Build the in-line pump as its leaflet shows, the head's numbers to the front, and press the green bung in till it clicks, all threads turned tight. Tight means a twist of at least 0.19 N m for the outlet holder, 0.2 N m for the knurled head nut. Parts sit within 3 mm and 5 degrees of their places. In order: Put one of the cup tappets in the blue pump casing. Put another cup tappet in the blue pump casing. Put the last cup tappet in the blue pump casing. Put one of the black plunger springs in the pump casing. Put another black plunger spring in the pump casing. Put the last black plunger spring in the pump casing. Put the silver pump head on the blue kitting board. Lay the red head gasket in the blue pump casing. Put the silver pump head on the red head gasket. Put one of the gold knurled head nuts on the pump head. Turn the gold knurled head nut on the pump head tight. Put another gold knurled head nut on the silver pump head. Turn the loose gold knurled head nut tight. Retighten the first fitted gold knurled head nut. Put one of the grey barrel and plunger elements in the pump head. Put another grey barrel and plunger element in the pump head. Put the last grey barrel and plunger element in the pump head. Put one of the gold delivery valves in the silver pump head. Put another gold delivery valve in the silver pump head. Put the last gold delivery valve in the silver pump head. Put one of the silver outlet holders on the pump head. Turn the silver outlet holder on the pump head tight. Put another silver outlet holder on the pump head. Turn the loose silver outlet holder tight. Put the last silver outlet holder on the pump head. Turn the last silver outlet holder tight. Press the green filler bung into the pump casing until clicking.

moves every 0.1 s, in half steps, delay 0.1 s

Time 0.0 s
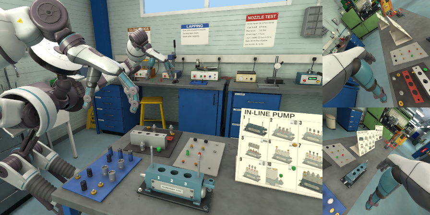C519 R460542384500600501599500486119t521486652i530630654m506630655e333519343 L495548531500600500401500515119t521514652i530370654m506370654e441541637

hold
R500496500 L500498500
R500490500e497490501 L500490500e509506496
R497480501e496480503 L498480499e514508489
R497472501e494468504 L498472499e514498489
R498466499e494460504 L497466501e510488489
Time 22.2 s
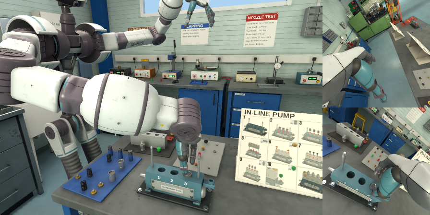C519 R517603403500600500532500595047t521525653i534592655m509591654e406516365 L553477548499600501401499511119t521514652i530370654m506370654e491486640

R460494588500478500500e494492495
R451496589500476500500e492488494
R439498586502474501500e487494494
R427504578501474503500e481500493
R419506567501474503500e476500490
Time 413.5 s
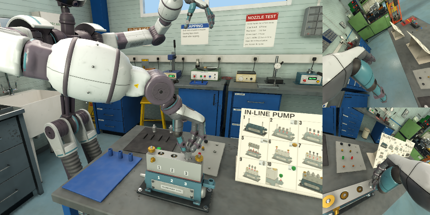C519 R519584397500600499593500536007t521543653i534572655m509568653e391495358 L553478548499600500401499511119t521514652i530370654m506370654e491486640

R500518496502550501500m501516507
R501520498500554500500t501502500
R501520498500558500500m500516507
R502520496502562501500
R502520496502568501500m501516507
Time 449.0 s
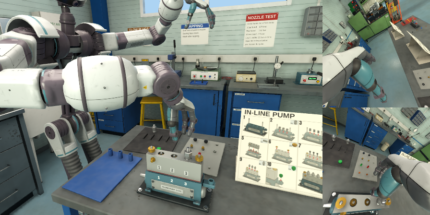C519 R513581420500600499565500576047t521525653i534592654m509592655e393523361 L553479548499600501401499511119t521514652i530370654m506370654e491486640

R476518605502480501500e523516512
R475522604502480501500e527518513
R476520602502480501500e530518515
R476522602500480500500e533518519
R475526604500480500500e537522521
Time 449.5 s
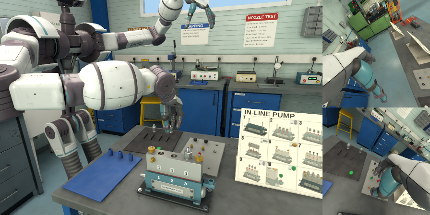C519 R507586445500600500551500586047t521525653i534592654m509592655e399526364 L553478548499600501401499511119t521514652i530370654m506370654e491486640

R475522604502482501500e539522524
R475524604502482501500e543524526
R476524602500480500500e546522530
R476526602500480500500e548524533
R476526602502480501500e548526538
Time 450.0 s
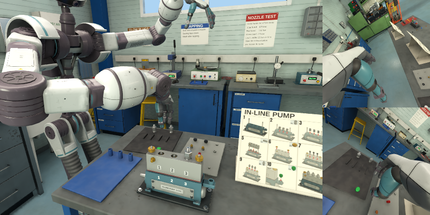C519 R499593473500600499534501594047t521525653i534592654m509592655e410532371 L553479548499600501401499511119t521514652i530370654m506370654e491486640

R474528601502480501500e549528540
R476526602500480500500e551528546
R476528602500480500500e552528548
R476530602503480499500e552528553
R474532601503482499500
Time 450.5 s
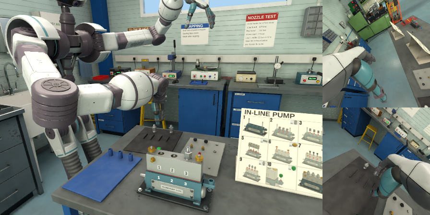C519 R491601503500600500514501599047t521525653i534592654m509592655e427540386 L553478548499600501401499511119t521514652i530370654m506370654e491486640

R475532599500482500500
R478534592500482500500
R481536582500484500500
R486532555500490500500
R492526529
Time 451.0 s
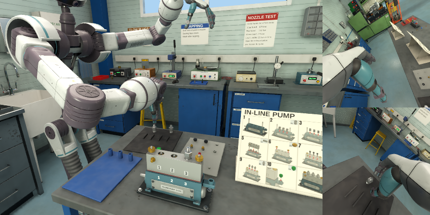C519 R485609526500600499500501600047t521525653i534592654m509592655e437547400 L553479548499600501401499511119t521514652i530370654m506370654e491486640

R497516510
hold
R499500497
hold
R500504500t500502500i500499500m500498500
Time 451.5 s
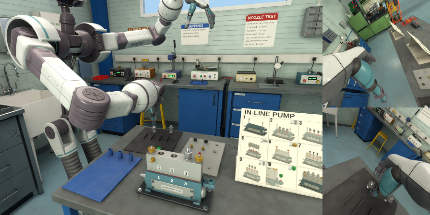C519 R484613529500600500498500600047t521525653i534592654m509592655e438550403 L553478548499600501401499511119t521514652i530370654m506370654e491486640

R501514503t500505500i500495500m500495500
R501526503m500495500
R499534502t500504500i500495500m500495500e496512504
R500536500t500503500i500495500m500495500e496512504
R502532501t500503500i500495500m500495500e496512504
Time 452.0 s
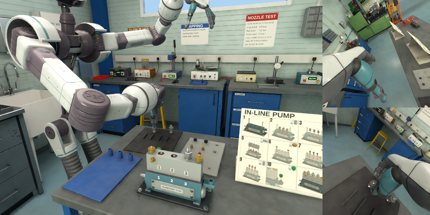C519 R483618530499600500498500600037t521530653i534587654m509587655e437552404 L553479548499600501401499511119t521514652i530370654m506370654e491486640

R500528500t500503500i500495500m500495500e494512504
R500516500t500503500i500495500m500495500e497508501
Rt500503500i500495500m500495500e498502499
Rt500503500i500495500m500494500
R500498500t500504500i500495500m500501500
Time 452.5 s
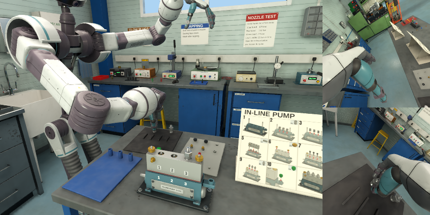C519 R484624530500600500498500600023t521534653i534578655m509578655e436554405 L553479548499600501401499511119t521514652i530370654m506370654e491486640

Rt500499500i500495500
Rt500502500i500499500m500497499
Rt501508498i499497498m500492498
Rt501509498i499497498
Rt500507498i500498499
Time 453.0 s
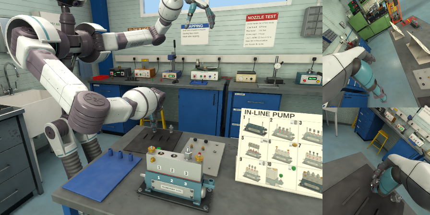C519 R484624530500600500498500600019t522536653i534574654m509576655e436554405 L553479548499600501401499511119t521514652i530370654m506370654e491486640

Rt500508498
Rt500509498i499497500m499494498
Rt500510497i499497499m499493497
R500496500t500512497i499495499m499492497
R501484494m500491497
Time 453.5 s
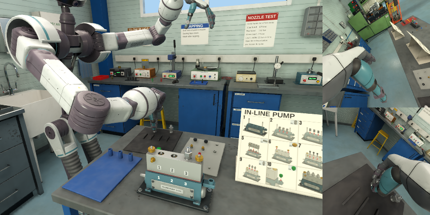C519 R484624530500600500498500600017t522537653i533573654m509576655e436554405 L553479548499600501401499511119t521514652i530370654m506370654e491486640

R503472486t500512497
R506464461500498500500
R510460436500494500500t500514496i499495498m499491496
R514458415502494501500t500516496i499494498m499490496
R516458405502494501500e468462444
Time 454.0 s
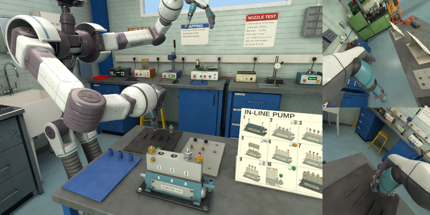C519 R486615520500600500495500600016t522537653i533572654m509576655e432548396 L553478548499600500401499511119t521514652i530370654m506370654e491486640

R516460401500492500500
R516460401499492502500
R516464401499492502500
R516464401499494502500
R517466399499494502500e468466461
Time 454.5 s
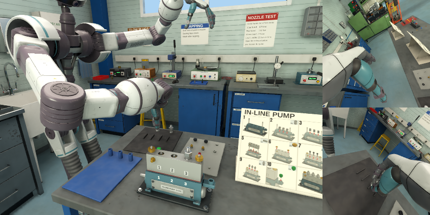C519 R490605494500600501489499599016t522538653i533572654m509576655e422540382 L554479548499600501401499511119t521514652i530370654m506370654e491486640

R517466399497492501500e471464465
R515466398497492501500e471468470
R517468399499494502500e471472472
R517468399499494502500e475474474
R517470399499492502500e478476478
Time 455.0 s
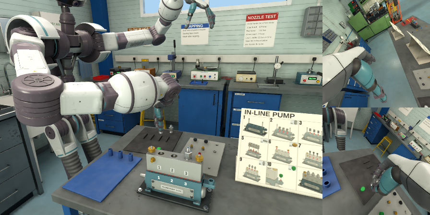C519 R495596467500600501483499599016t522538653i533572654m509576655e414532374 L553478548499600501401499511119t521514652i530370654m506370654e491486640

R518470397498492499500t499516495m499489495e479476480
R518468397498494499500e482474482
R515470398499494502500e487476487
R515472398499492502500e492478489
R518472397497492501500e496476491
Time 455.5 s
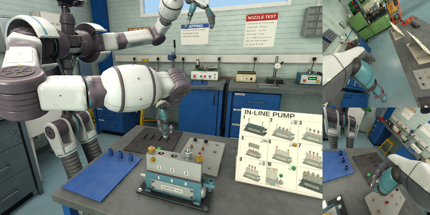C519 R500589442500600501477499597016t521538653i533572654m509576655e410527370 L553479548499600501401499511119t521514652i530370654m506370654e491486640

R515476398497494501500e498478495
R516476396497494501500e502480496
R518476397497492501500e505480498
R515484407499494502500e511486501
R514492420499496502500e510488503
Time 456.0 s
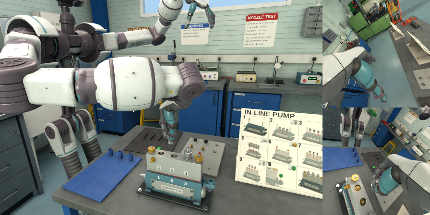C519 R505582415500600501470499595016t521538653i533572654m509576655e409522368 L553478548499600501401499511119t521514652i530370654m506370654e491486640

R509502446
R505512473
R502512492
hold
R500498500498498499500
